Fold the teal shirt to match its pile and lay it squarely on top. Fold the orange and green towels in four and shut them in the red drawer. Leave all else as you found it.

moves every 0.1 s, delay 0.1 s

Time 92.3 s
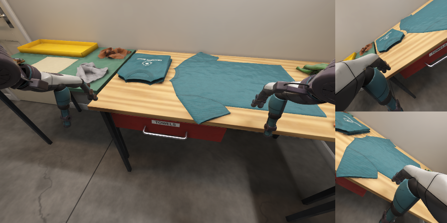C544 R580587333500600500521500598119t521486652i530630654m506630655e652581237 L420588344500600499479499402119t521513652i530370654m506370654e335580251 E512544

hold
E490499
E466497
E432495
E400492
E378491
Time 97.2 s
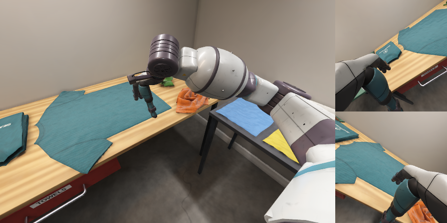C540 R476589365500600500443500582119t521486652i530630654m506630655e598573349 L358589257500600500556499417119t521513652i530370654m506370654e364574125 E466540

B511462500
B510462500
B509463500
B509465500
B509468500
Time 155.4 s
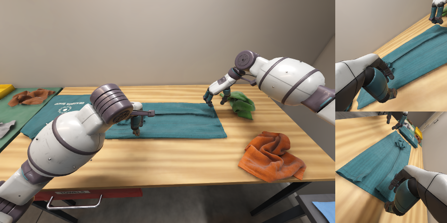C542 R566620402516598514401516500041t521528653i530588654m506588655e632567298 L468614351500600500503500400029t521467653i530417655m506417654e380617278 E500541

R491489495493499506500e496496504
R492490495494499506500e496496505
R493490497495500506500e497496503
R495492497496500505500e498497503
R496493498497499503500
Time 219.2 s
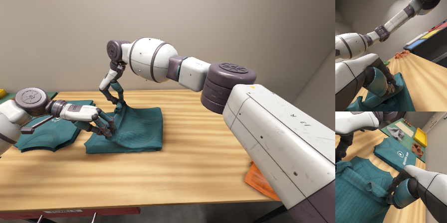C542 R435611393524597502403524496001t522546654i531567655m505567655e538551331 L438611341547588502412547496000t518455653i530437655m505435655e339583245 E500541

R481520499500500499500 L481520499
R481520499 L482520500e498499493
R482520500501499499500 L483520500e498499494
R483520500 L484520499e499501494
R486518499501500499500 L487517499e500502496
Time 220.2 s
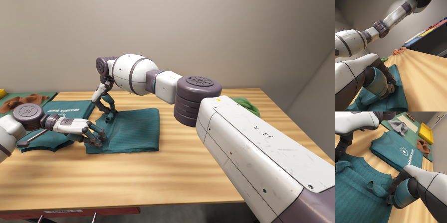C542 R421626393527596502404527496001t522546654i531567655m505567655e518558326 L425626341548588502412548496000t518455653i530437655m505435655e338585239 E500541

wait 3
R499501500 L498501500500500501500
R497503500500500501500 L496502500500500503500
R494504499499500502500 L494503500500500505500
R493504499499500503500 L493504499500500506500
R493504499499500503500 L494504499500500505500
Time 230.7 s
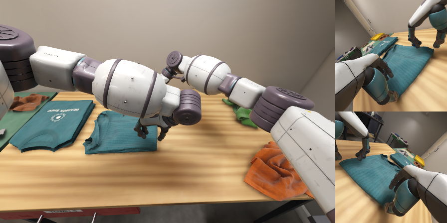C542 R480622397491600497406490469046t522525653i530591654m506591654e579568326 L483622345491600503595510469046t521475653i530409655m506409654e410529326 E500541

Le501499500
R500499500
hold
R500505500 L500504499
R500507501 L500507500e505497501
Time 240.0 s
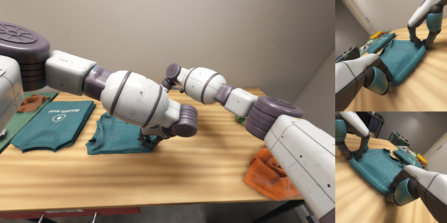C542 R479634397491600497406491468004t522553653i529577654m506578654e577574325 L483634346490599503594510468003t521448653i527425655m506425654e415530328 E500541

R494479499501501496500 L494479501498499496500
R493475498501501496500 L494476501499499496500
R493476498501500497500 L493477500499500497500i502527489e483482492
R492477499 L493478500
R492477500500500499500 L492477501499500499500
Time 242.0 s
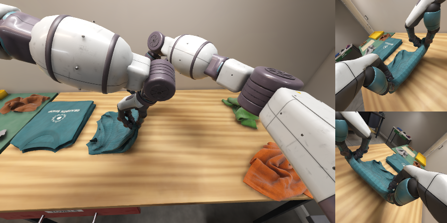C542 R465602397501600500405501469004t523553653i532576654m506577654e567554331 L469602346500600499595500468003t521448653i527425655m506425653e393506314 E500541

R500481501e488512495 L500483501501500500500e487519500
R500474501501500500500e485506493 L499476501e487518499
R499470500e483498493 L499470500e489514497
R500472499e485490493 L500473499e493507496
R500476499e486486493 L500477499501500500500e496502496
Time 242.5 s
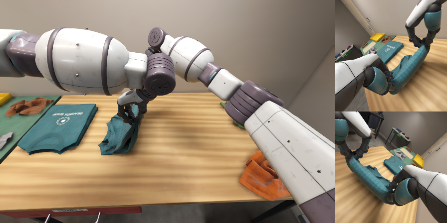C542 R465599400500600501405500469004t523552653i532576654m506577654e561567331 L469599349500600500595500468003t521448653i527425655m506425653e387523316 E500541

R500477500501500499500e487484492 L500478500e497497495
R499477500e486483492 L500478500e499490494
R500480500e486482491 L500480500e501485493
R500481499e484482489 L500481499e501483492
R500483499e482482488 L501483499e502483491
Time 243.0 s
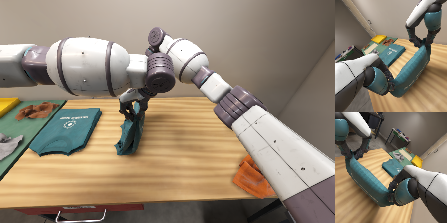C542 R465601407501600501405501469004t523552653i532576654m506577654e554573333 L469601356500600501595500468003t521448653i527425655m506425653e386533320 E500541

R500490499499500500500e480482486 L500488500499500500500e502485491
R500502499e481493489 L500499499e502493494
R499507500499499500500e488502494 L500504500499500499500
R500509500499500499500e495506499 L500506500
hold
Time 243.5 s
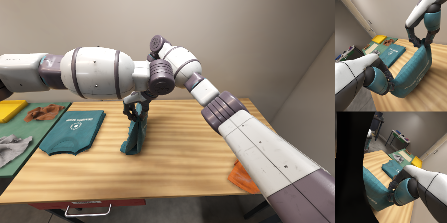C541 R465609413500600499405500469004t523552653i532576654m506577654e545577334 L469609362501600499595499468003t521448653i527425655m506425653e387538323 E500541

hold
hold
hold
hold
hold
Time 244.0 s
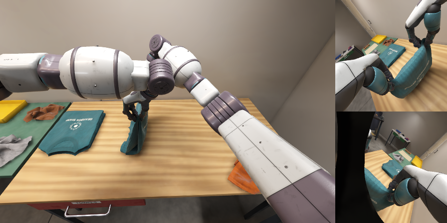C542 R465608413501600500405501469004t523552653i532576654m506577654e545577334 L469608362501600500595499468003t521448653i527425655m506425653e387538323 E500541

hold
hold
hold
hold
hold
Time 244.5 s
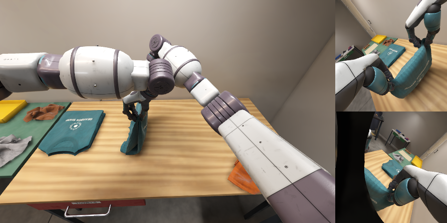C542 R465608413501600500405501469004t523552653i532576654m506577654e545577334 L469608362501600500595499468003t521448653i527425655m506425653e387538322 E500541

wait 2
R500498500 L500498500
R500492500 L500492499e501486500
R500484500 L499485499e501472498
R501475499500501501500 L499476499500501501500e503459496
R501468499501502501500 L499470499500502501500e503451493
R502470498501503500500 L498470498e502453491
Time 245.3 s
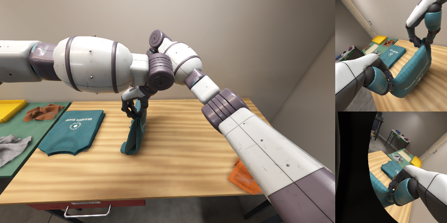C542 R465602412501600500405501470004t523552653i532576654m506577654e546575334 L469602361501600500595499468003t521448653i527425655m506425653e387527321 E500541

R502473498500503500500 L498472498500501500500e501460490
R502474499 L497474499500502500500e501463489
R502476500500502501500 L497476499e502463488
R503480499500505501500 L496479498500504501500e501466487
R505480498500508501500 L496480497500506501500e500469486
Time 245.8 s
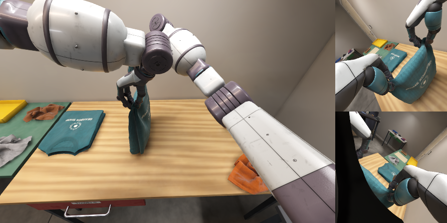C542 R466588412500600500403500474004t523552653i532576654m506577654e548570336 L467588361500600500594500465003t521448653i527425655m506425653e389505316 E500541

R508482496500509501500e520500500 L496482496500507501500e498471484
R510484494500510501500e527498500 L495484496500508501500e494479485
R512483494500511501500e529499498 L493483496500508501500e489486486
R513488492500511501500 L492488495500508501500e487495489
R513489492500511501500 L493489495501509501500e486496489
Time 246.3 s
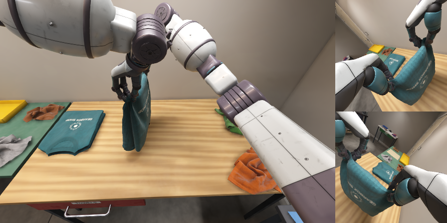C542 R470578410499600501400499491004t522552653i532576654m506577654e558569336 L464579359498600501588502453003t522448653i527425655m506426653e386493309 E500541

R514488492500511502500 L495489495501509501500
R515493491499511502500i497476490 L496492495500508501500
R516495491499511501500 L499494496500508501500
R515494492500511501500 L500493497501509500500
R515495491500512501500 L500495497501509500500
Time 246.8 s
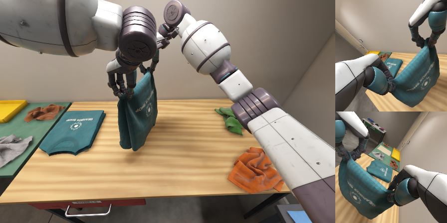C542 R478575406497600501401497512004t521552653i531576654m506578654e571575334 L462575358497600502580504439003t522448653i527425655m506426653e380492304 E500541

R515496489500511501500 L499496496501508501500
R516496488500511501500 L500496496501508501500
R517496489500511501500 L501496496501509501500e493497492
R517497488500511502500 L501496497501509501500e492498492
R518498487500511502500 L500497497500508501500e493499493
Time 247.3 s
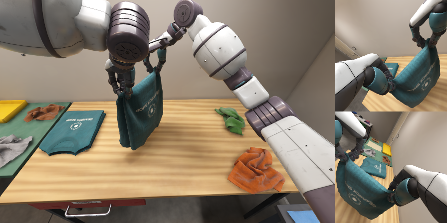C542 R486572400495600502406495532004t519553653i530576654m506578654e583580329 L462572356496600504569506427002t523448653i527425655m506426653e376491300 E500541

R517495487501511501500 L500496497501508501500
R517497487501511501500 L500498498501509500500
R516501486500511501500 L500500498501509500500
R516500487500511501500 L500499499501508501500
R516499488500511501500 L501499499501508501500e489510497
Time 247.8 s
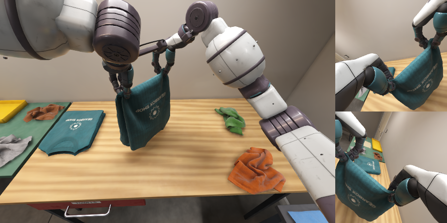C542 R495571393493600505415492551004t519552653i530575654m507578654e594585324 L462571354496600506556508417002t523448653i527425655m506426653e371491296 E500541

R516501487500511500500 L502501500501509500500
R515500486500511500500 L502501500501509500500
R515500486500511501500 L502500500501508500500
R516499486501511501500 L504499500501508500500
R516499485501511500500 L506499501501509501500
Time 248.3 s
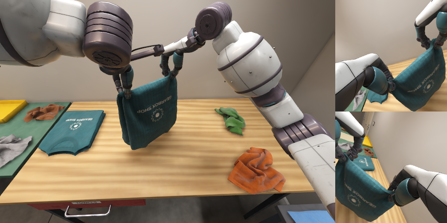C542 R503571386493600507427490568004t518552653i530575654m507578654e604588318 L463571355496600509542510410002t523448653i527425655m506426653e367496294 E500541

R515501485500511500500 L506500501500509501500
R515501486500511501500 L505500501501508500500
R513500486500511501500 L505500501501508500500
R513499486500512500500 L505500501501509500500e496502496
R512499486501511500500 L505500501501509500500e495501495
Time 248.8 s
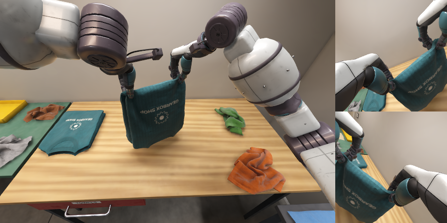C542 R511571378493599510443488581004t517553653i530574654m507578654e611590312 L466571355496599511528511405002t524448653i527425655m506426653e365498293 E500541

R512500486501511500500 L505500502501509500500
R511499487501511500500 L505499503501508500500
R510500487500511500500 L505499504501508500500
R510501487500511500500 L505500504501509500500
R510500487500511500500 L505500505501509500500
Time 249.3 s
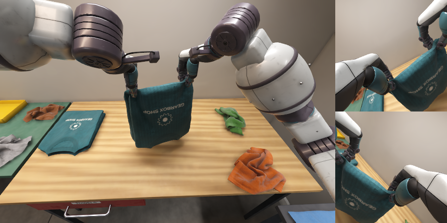C542 R518570371494599513461486591004t516553652i530574654m507579654e616591309 L469570356498599513512513402002t524448653i527424655m506427653e363499291 E500541

R509500487501512500500e506495497 L505500505501508499500
R509500487501512500500e511488498 L506500505501508499500
R508500487500511500500e514481498 L506500505501508500500
R507500490500508500500e512482499 L504500505501507500500
R505498493500506500500e509485499 L503499504501505500500
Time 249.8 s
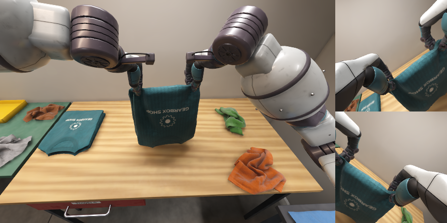C542 R523571364497599515481485597003t515553652i530574654m507579655e621587307 L472571359500599514496514401002t525448653i526424655m506427653e361501291 E500541

L501501502500503500500
R500499499
hold
hold
hold
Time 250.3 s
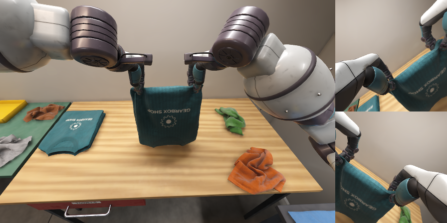C542 R524571362497599515487485598003t515553652i530573654m507579655e623584307 L473571360501599515491515402002t525448653i526424655m506427653e360502290 E500541

hold
hold
R500500500 L500500500
hold
hold
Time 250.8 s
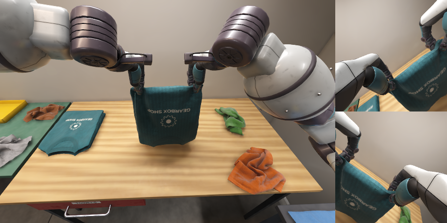C542 R524571362497599515486485598003t515553652i530573654m507579655e623584307 L473570360501599515491515402002t525448653i526424655m506427653e360502290 E500541

hold
hold
hold
hold
hold
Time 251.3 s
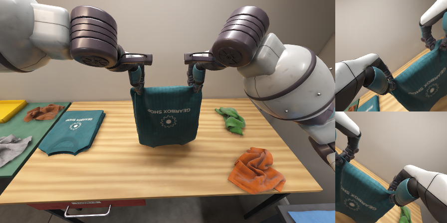C542 R524571362497599515486485598003t515553652i530573654m507579655e623584307 L473570360501599515491515402002t525448653i526424655m506427653e360502290 E500541

hold
hold
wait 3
B500502500
B500505500
B499508500
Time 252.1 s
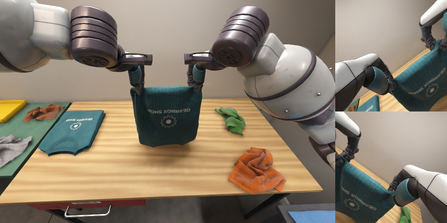C542 R524571362497599515486485598003t515553652i530573654m507579655e623584307 L473570360501599515491515402002t525448653i526424655m506427653e360502290 E500541

B499510500
B499512500
B499514500
B499517500
B499519499
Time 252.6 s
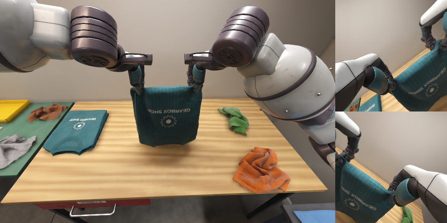C542 R524571362497599515486485598003t515553652i530573654m507579655e624584307 L473570360501599515491515402002t525448653i526424655m506427653e361502291 E500541

B499521499
B499524500
B499526500
R499500500501501499500 B498527500
B498529500
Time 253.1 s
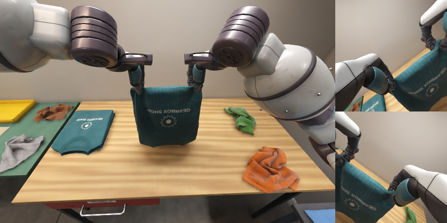C542 R524571362497599515487485598003t515553652i530573654m507579655e625584307 L473570360501599515491515402002t525448653i526424655m506427653e361502291 E500541

R500499499500500500500 B498531500
B498533499
B498534499
B498535499
B498536500
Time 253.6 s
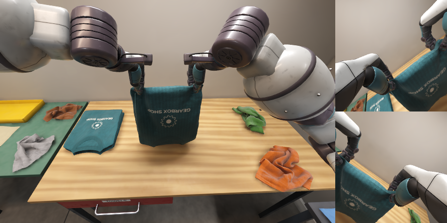C542 R524571362498599515487485598003t515553652i530573654m507579655e625584307 L473570360501599515491515402002t525448653i526424655m506427653e362502291 E500541

R500500500 B498538500
B498539500
B498539499
B498540499
B497541499
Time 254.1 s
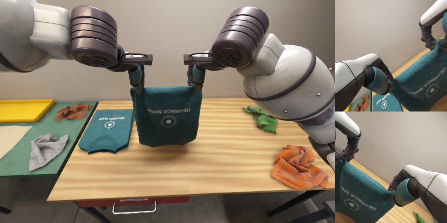C542 R524571362498599515487485598003t515553652i530573654m507579655e625584307 L473570360501599515491515402002t525448653i526424655m506427653e362502291 E500541

B497541500
B497541500
B498541500
B498541499
B498540499
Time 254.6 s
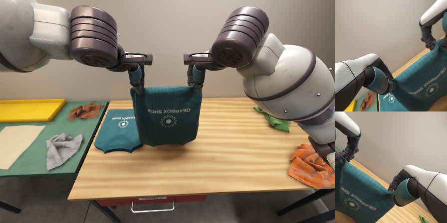C542 R524571362498599515487485598003t515553652i530573654m507579655e625584307 L473570360501599515491515402002t525448653i526424655m506427653e362502291 E500541

B498540499
B498539500
B497539500
B497538500
B498537499
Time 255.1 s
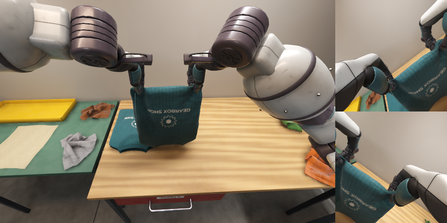C542 R524571362498599515487485598003t515553652i530573654m507579655e625584307 L473571360501599515491515402002t525448653i526424655m506427653e362502291 E500541

B498535499
B498534499
B498533500
B498531500
B498530500
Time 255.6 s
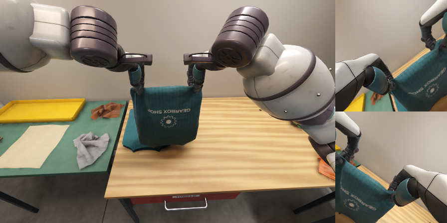C542 R524571362498599515487485598003t515553652i530573654m507579655e625584307 L473571360501599515491515402002t525448653i526424655m506427653e362502290 E500541

B499528500
B499526499
B499524499
B498522500
B498519500
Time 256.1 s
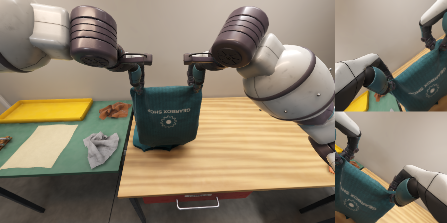C542 R524571362498599515487485598003t515553652i530573654m507579655e624584307 L473571360501599515491515402002t525448653i526424655m506427653e361502290 E500541

B499517500
B499515500
B499513500
B500510500
B500508500
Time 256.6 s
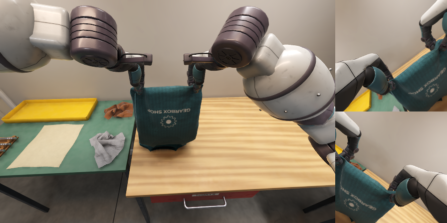C542 R524571362498599515487485598003t515553652i530573654m507579655e624584307 L473571360501599515491515402002t525448653i526424655m506427653e361502290 E500541

B500505500
B500503500
hold
hold
hold
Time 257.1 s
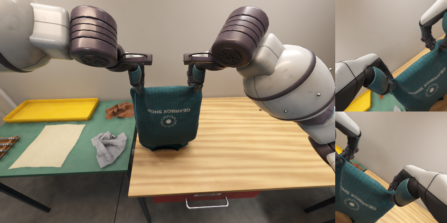C542 R524571362498599515487485598003t515553652i530573654m507579655e623584307 L473570360501599515491515402002t525448653i526424655m506427653e360502290 E500541

hold
hold
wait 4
R498503500e501497500 L498504500
R495507501499500500500e503494500 L495508501499499500500
R493512502498501499500e504491501 L493512502498499500500
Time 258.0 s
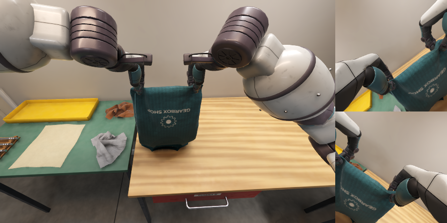C542 R524571362498599515487485598003t515553652i530573654m507579655e623583307 L473571360501599515491515402002t525448653i526424655m506427653e360502290 E500541

R493514504498501499500e501495502 L493514504498499500500
R495515505498501500500 L494515505498499500500
R497514507498500500500 L497515507498499500500
R499511510498500500500 L499512510498499500500
R500512513498500500500 L500511513498500500500
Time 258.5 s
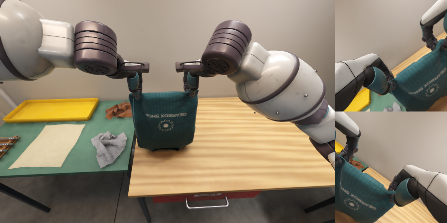C542 R521578364499599512488488599003t515553652i530573654m507579655e623582308 L470578362501599511493511401002t525448653i526424655m506427653e359506291 E500541

R500512516498500500500 L499511516498500500500
R499511517498500500500 L499511517498500500500e505502507
R499510517 L499511516
R500511515499500500500 L499511515499500500500
R500512514499500500500 L500512514
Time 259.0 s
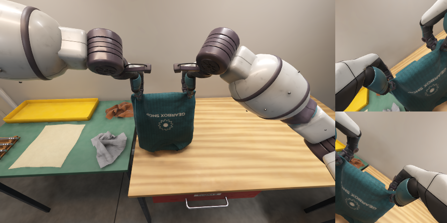C542 R520585372499600508487492599003t515553652i530573654m507579655e621585308 L469585371500600508494508400002t525448653i526424655m506427653e362508295 E500541

R501511514499500500500 L500510515499500500500
R500511515499500500500 L499511514498500500500
R499511515499501500500 L499511515
R499511515499501500500 L499511515499500500500e506502507
R500511514499500500500 L499511514499500500500
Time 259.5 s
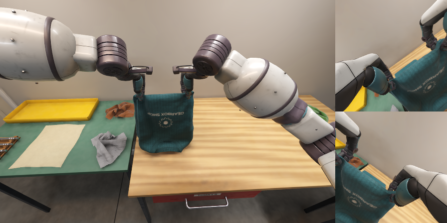C542 R520591380499600505488495599003t515552652i530573654m507579655e619587309 L469591378500600505494505400002t525448653i526424655m506427653e364512300 E500541

R501511514499500500500 L500511514499500500500
R500510514499500500500 L500511514499500500500
R500509512499500499500 L499509512499500500500i502528488
R500506508e499498501 L499506508
R500502504500500500500 L500503504
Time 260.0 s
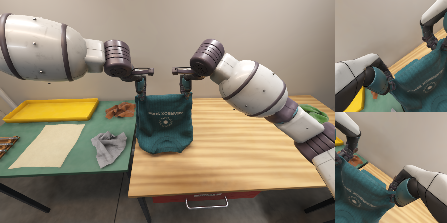C542 R520597387500600502488498599003t515552652i530573654m507579655e617589310 L469597385500600502494502400002t524448653i525425655m506427653e367514303 E500541

hold
L500500499
hold
hold
hold
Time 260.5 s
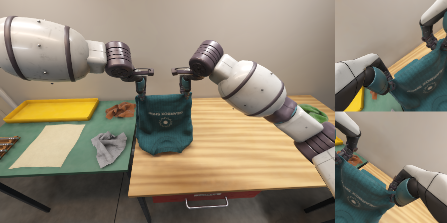C542 R520597388500600502488498599003t515552652i530573654m507579655e617588310 L469598387500600502494502400002t523448653i524425655m506427653e368514304 E500541

hold
Li505528489
hold
Lt503463482
hold
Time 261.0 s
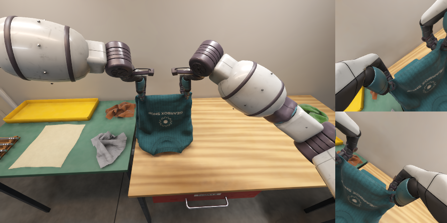C542 R520597388500600502488498599003t515552652i530573654m507579655e617588310 L469598387500600502494502400002t523448653i524425655m506427653e368514304 E500541

hold
Lm501508496
R500500501 L499500501
R499502504 L499502505499500500500
R498504508499500500500 L499504509
R498507513498500500500 L498507513499500500500
R498508517 L497508516498500500500e508501507
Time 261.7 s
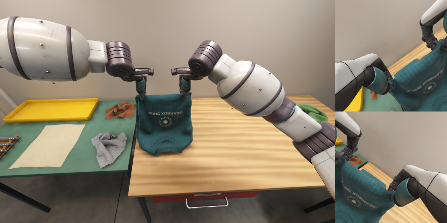C542 R520598390500600502488498599003t515552652i530573654m507579655e616588311 L469598389500600501494501400002t523448653i524424655m506427653e368515305 E500541

R498509518499500500500 L496509518
R498509517498500500500 L497508517499500501500
R497509516 L498509516498500501500
R497509516499500500500 L498509516498500500500
R498510516499500500500 L497510517
